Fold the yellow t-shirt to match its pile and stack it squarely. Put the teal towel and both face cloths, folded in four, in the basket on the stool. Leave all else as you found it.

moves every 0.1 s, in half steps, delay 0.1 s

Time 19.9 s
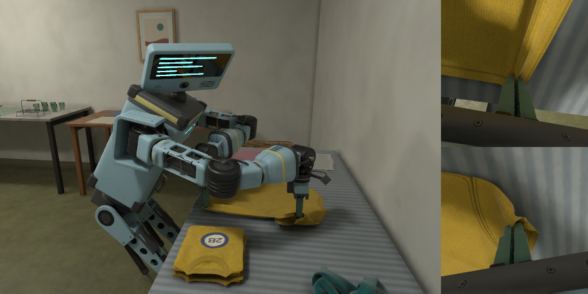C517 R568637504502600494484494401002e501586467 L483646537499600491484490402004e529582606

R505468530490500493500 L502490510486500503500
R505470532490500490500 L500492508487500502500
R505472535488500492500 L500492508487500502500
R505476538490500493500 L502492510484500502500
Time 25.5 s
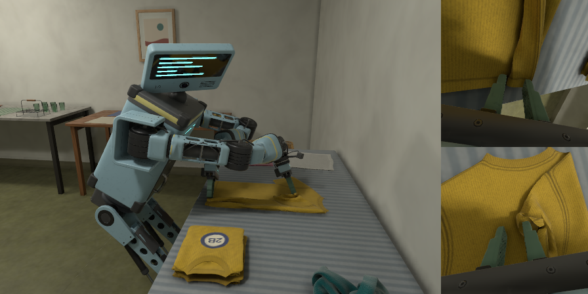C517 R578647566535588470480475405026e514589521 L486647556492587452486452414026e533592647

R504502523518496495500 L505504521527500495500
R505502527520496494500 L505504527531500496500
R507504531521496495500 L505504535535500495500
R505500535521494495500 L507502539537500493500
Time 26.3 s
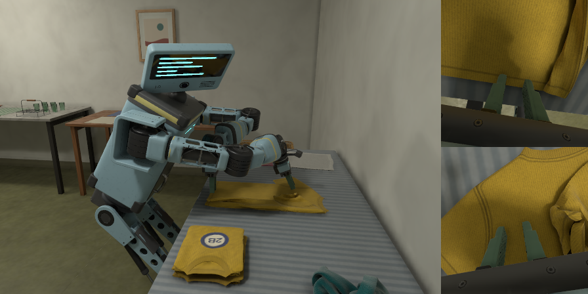C517 R579642580541591497485504401026e514590516 L490643573500600498484498401026e535576637

R472452468502498513503e507472454 L529458557506500500503e496458565
R467454453499500516500 L530458553
R466454452501500517500 L529458551
R465456453499500518500 L529458551
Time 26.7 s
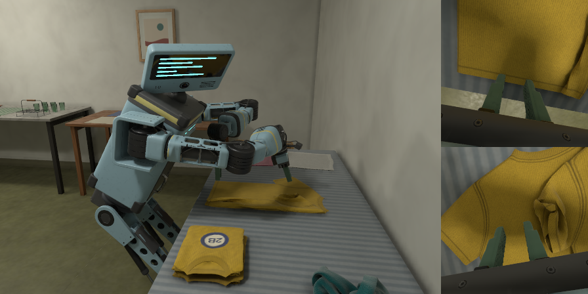C517 R572632571532595499485504401029e515585506 L497634585500600500484500401029e534568653

R467456453498500517500 L531458551
R467456453498500517500 L530458553
R467458456498502517500 L527462550
R479472472 L518476531
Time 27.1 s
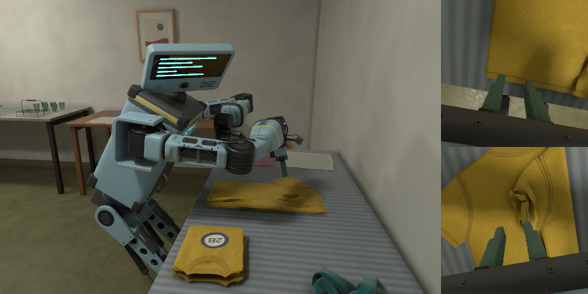C517 R565623561520598497484501401029e514581498 L503625597500600500484500401029e528563670

R493490490499500504500
hold
hold
R510506495500500500503 L492500479e512492473
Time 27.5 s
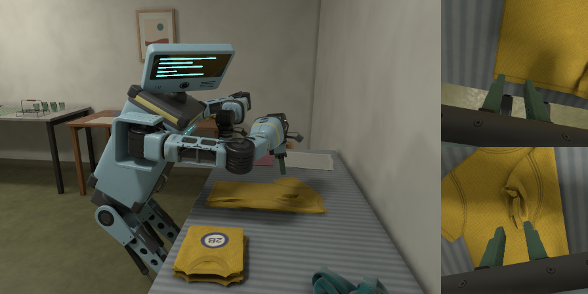C517 R564621560518598497484500401029e514581497 L504624598499600500483500401029e527563672

R518512490 L487502458e521488443
R522516485 L484504444
R524518486 L482506440
R522520488 L478508438
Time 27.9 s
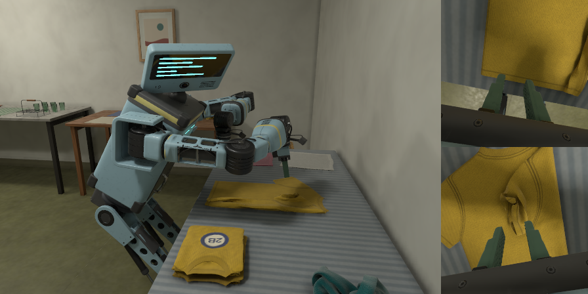C517 R568624558518598497484500401032e514582497 L501625587500600500484500401029e532562657

R521522489 L478512436
R519524488500500500503 L478516433
R517528488 L477518434500500500503e507506416
R512530493e499508499 L478520436e502506419
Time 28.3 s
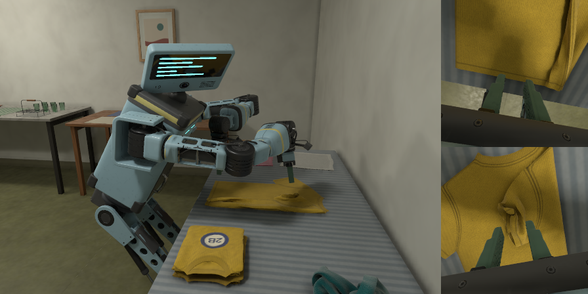C517 R573630555517598497484500401035e514584498 L496628573500600501484500401032e535563639

R510532495e497506497 L477522437
R508532497e497512500 L477524440
R506536497 L478526441
R504536498 L478530441
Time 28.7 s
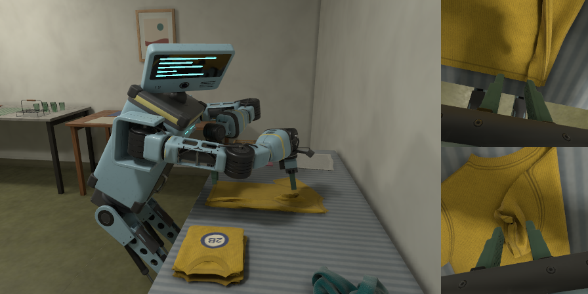C517 R574637554518598497484500401035e513587498 L491633559500600501484501401032e534567622

R504534498 L478534444
R503530500 L483540457
R500528500 L489544473
R499526501 L495546487
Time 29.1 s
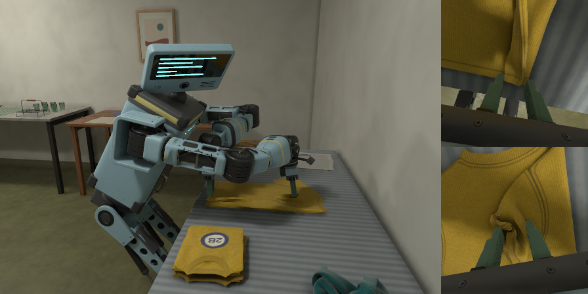C517 R575644554518598497484500401035e513590499 L487642550500600501484501401032e532573611

R500522500 L498542496
R500514500 L500526500
hold
hold
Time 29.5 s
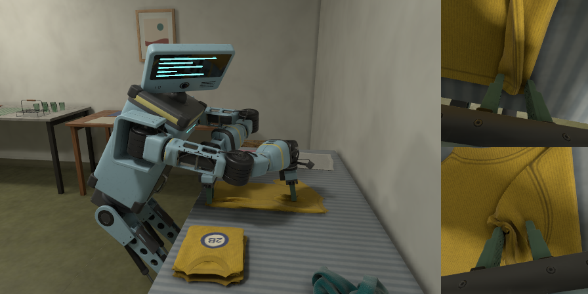C517 R575647554518598497484500401035e512592499 L487648549500600500484500401032e531576610

hold
R500500500500500500495 L500500500510500498500
R501500501500500500491 L500500500523500496497
L500500500527500495497
R499500501500500500493 L501500501527500495494
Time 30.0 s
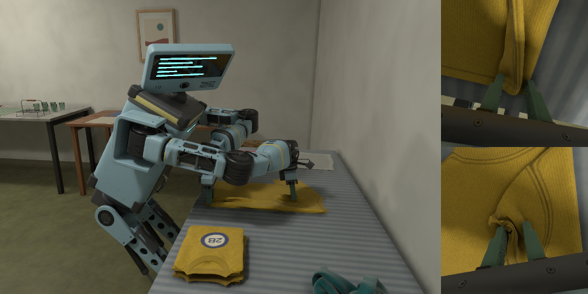C517 R575647554518598497484500401026e512592499 L487648549501599511484511402029e529575604

R500502503 L502502504
R502502504500500500494 L500502506501500499490
R500500506 L500500506494500500490
R500498506500500500495 L502500504496500502496
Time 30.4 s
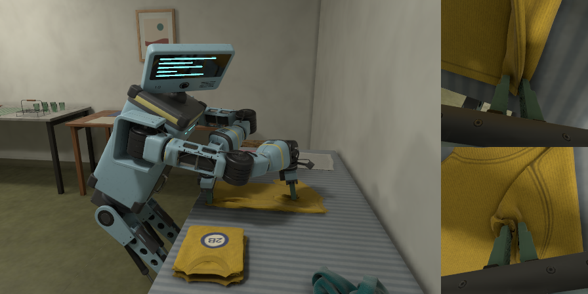C517 R575647555518598497484500401013e513592500 L487648550503598519484519403013e528575602

L502502504496500502500
R501500501500500500495 L500502506494500500495
R502502504 L500502506494500500500
L500502506
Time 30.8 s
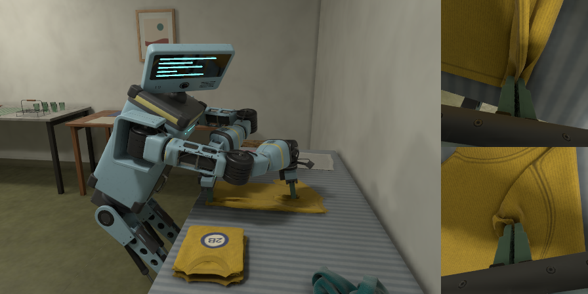C517 R575647556518598497484500401003e513592501 L487648551503599515484515402003e529575605

R499500501 L500500503499500501500
L500500500
R500500500
hold
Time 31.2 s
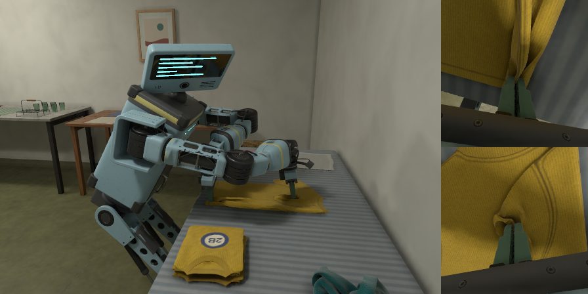C517 R575647556518598497484500401003e513592501 L487648551502599514484514402003e529575605

hold
R502492504500500497500 L500496503493500502500
R502484507497500494500 L500492506487500502500
R500480511493500493500 L502490507484500502500
R500482514493500493500 L500490506482500502500
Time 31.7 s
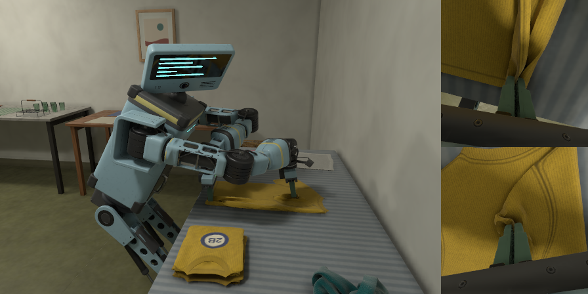C517 R575645557520598495484499401003e513591502 L487647552501600508484508402003e531575610

R503486514494502492500 L499492507477500504500e513496545
R502492513491502492500 L500492508477500504500
R503496514488500492500 L502494510477500504500
R503500517487500493500 L499496510476500505500
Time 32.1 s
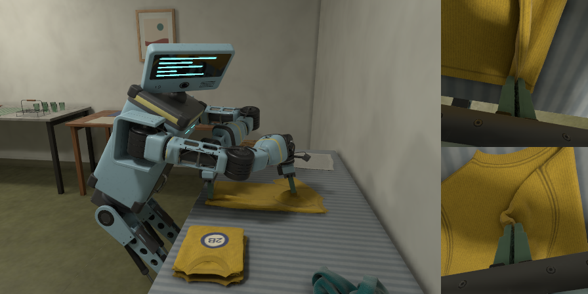C517 R576643560526596489483493402003e514589506 L487645554499600492484492402003e534575621

R503502517487502493500 L500498511476500505500
R502502518486502492500 L502500513476500505500
R502502516486502492500 L500502514477500504500
R502504516488502492500 L500504514477500504500
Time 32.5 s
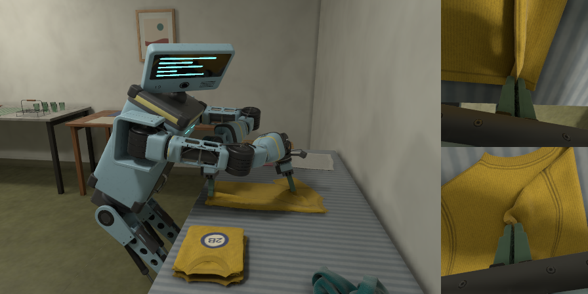C517 R576643564531593479482484403003e514588513 L488645556495596474485473405003e535579634

R502506516488500492500 L502504513477500504500
R503506514488500492500 L502504513477500504500
R502510513491500492500 L500506511479500502500
R502512510491502492500 L500506508482500502500
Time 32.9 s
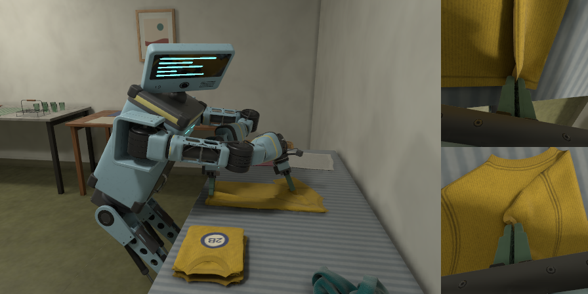C517 R577644567537589472480478405003e514589519 L488646559493591458486457411003e534585647

R500514508493502493500e499500521 L502508507483500503500
R502512510494500495500 L502508507486500503500
hold
R501502501 L499502501497500500500
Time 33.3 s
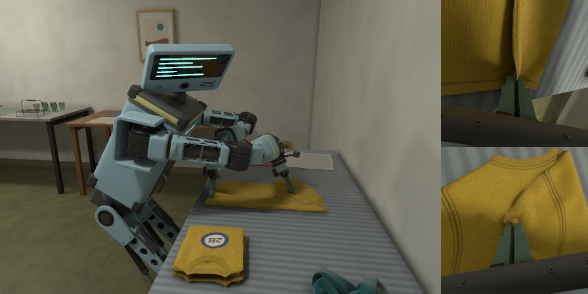C517 R577647569541585467478474406003e514589523 L488647561491585448487447416003e532589656

L500500500
hold
hold
hold
hold
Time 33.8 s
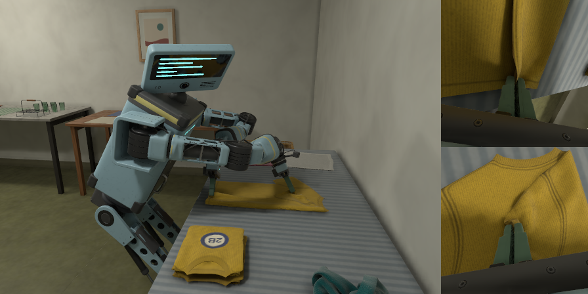C517 R577647569541585467478474406003e514589523 L488647561492585448487447416003e532589656

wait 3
R500500500500500500510 L500500500503500500510
R499502501506498500505 L501502501510500498505
R500502503511498497500 L500502503517500497505e513472463
R501502501514498497506 L500502503520500497500
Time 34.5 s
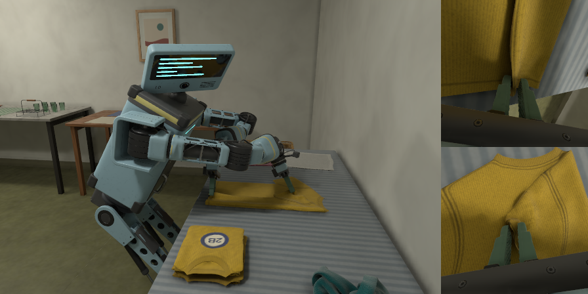C517 R577647569541586470479477405006e514589520 L488648561492587452486451414006e533587652

R502502504516496498512 L502504504521500498510
R500504506514496500500 L500504506521500498500
R502502507514496500500 L502502507523500496500
R502502516514496497500 L503502520525500496500
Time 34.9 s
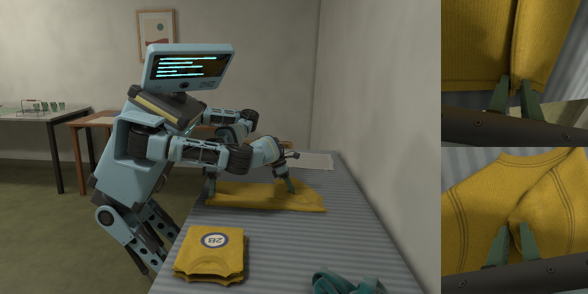C517 R577648570543588480481487403018e514591515 L488648562494594466485466407018e535581642

R504500528514496497500 L505502532527500495500
R505500535513496498500 L507500539530500495500
R507502534513498498503 L505500538528500496503
R505502521 L504500523517500497500
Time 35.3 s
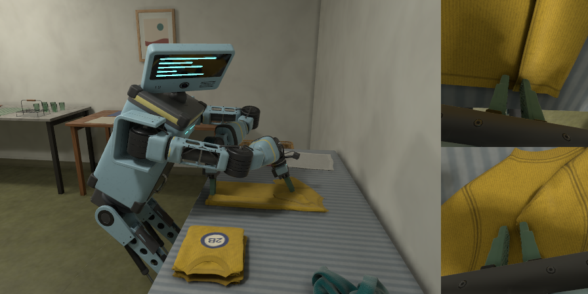C517 R578648576545589491484498401018e513592516 L489648569498599486484486402018e536576637

hold
R500498500500498500500
hold
R500500500
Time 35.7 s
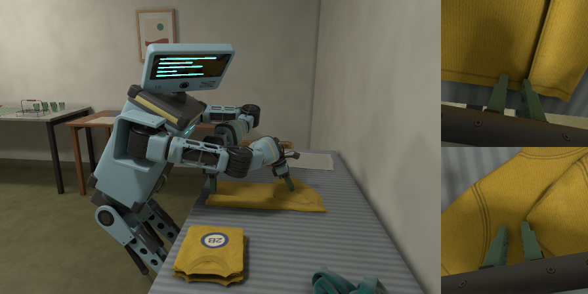C517 R579648578545589493484500401021e513592516 L490648571499600491484491402021e536575636

hold
hold
R497484500500500503503 L503492508503500500500
R493470502502500507505 L506484517506500500503
R492464500502500507500 L508480521507500498500
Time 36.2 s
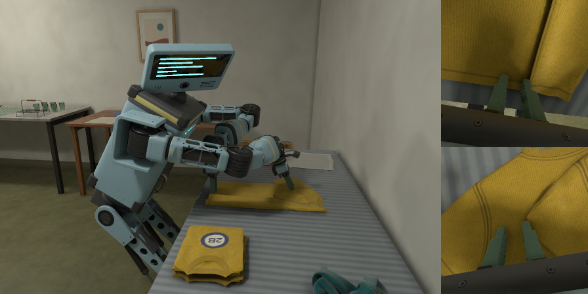C517 R578645578543590493484500401026e514591516 L490647573499600493484493402024e536574638

R489468498500500508500e505476494 L509480522507500498500
R484470491502500510500 L514478526508500500500
R478470485502500510500 L518478531508500500500
R474470475502500510500 L520478535506500500500e496470537
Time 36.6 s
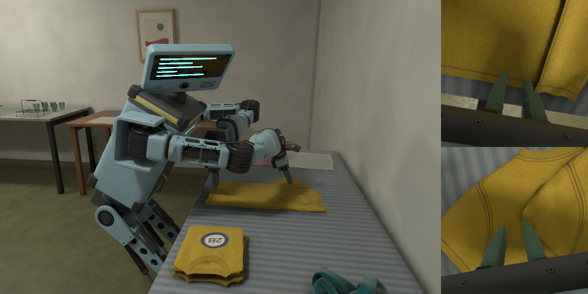C517 R575638576537593494485500401026e515587513 L493642579500600499484499401024e535569642

R468470467502500510503 L523478540503500500503
R461472460502500510500 L527476547
R456474456502500510500 L532474557
R453476451500500511500 L537474562
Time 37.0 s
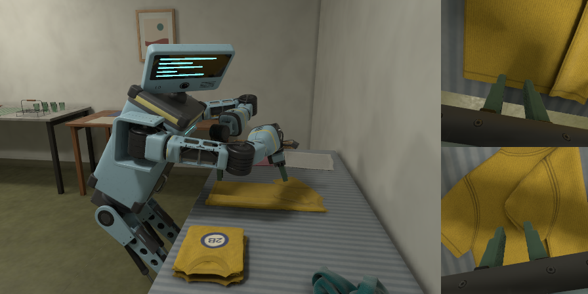C517 R566631568531595496485501401029e514585502 L499637589500600500484500401027e533564657

R449478449502500513500 L542474567
R443482452502502513500e488494442 L549476568
R439486457502502513500 L553478566500500500503
R437490468500500511500 L556482560e452490578
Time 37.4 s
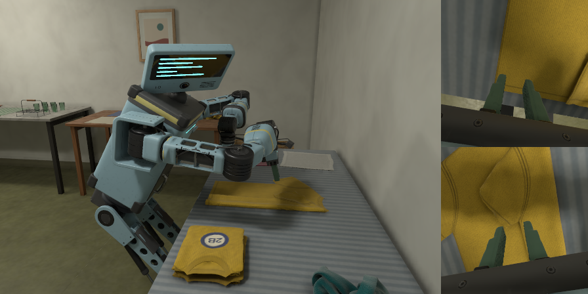C517 R554627558522597497484501401029e511585489 L510631604499600500484499401030e523561679

R434498479500500511500 L558486552
R430502490502500513500 L564490540501500499500
R425506498502500513500e495500479 L566496532
R420502507502500510500e500486486 L572498526
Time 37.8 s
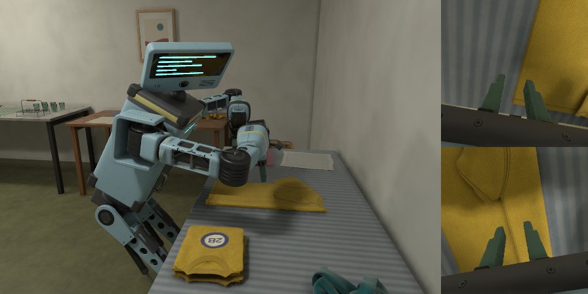C517 R539627555514599498484501401029e509585483 L523629613500600500484500401030e516561689

R413502514500500508500e501488496 L576500522
R413504520500500508500e503480500 L578498519
R416506525502500510500e506484511 L580500520
R423508529500500511500e508502521 L580500520
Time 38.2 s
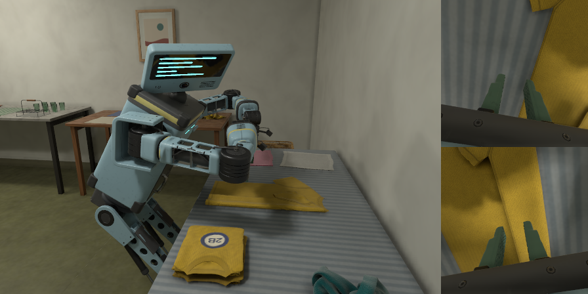C517 R520628559508600499484501401029e510582483 L540629618499600500484500401030e515562690

R430508533500500511500e509510531 L580500520
R443506537502500510500 L578500519
R456508541502500507500 L576500516
R465510549 L570500513e518500481
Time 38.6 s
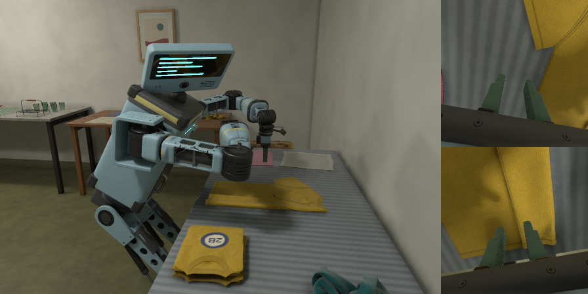C517 R507629567501600500484500401029e512584490 L558629621499600500484500401030e518563687

R471514555 L565502512e515496478
R474518563 L560504507
R475520567 L557510501
R477522571501500501500 L552518491
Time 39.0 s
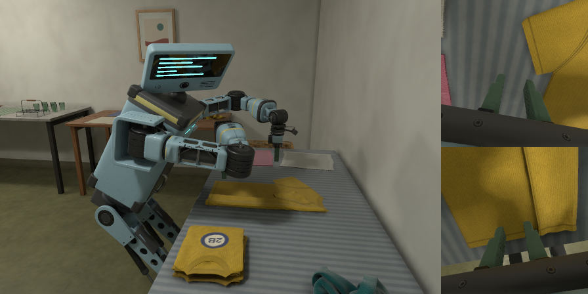C517 R501633580501600500484500401029e514587505 L571630623499600500484499401030e522563682

R478522573 L549526483
R480522574 L546530477
R483522574 L544532476
R484522570 L539532476501500499500
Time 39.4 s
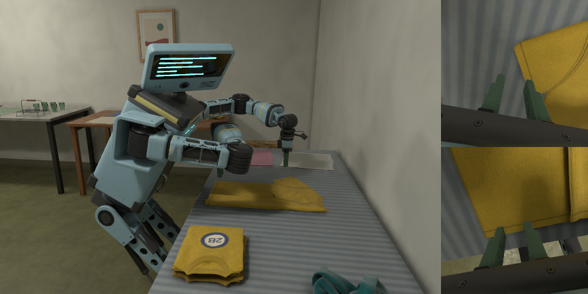C517 R496638596500600500484500401029e513590521 L581637618499600500484499401030e527567672

R486520561 L535528478
R493512537 L521514487
L505504494
hold
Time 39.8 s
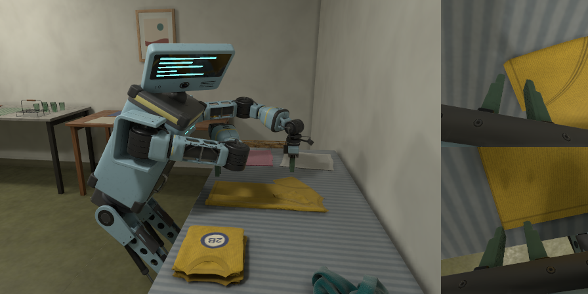C517 R495641605501600500484500401029e512591530 L586640615499600500484500401030e530570667

R500500500 L500500500
L501502501
R499510501e501496501 L501510501
R499518501 L501518499
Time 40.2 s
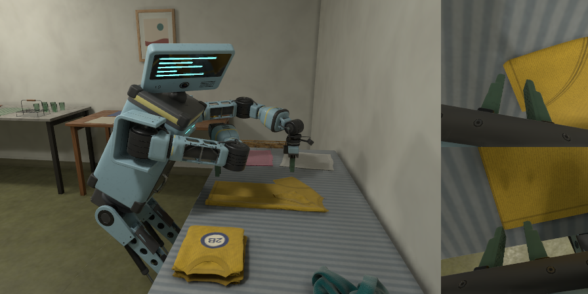C517 R494642605501600500484500401029e512591530 L586641615500600500484500401030e530570667

R499524501 L500524497
R499528501 L501528496
R499530501 L501530496
R499530501 L501528496
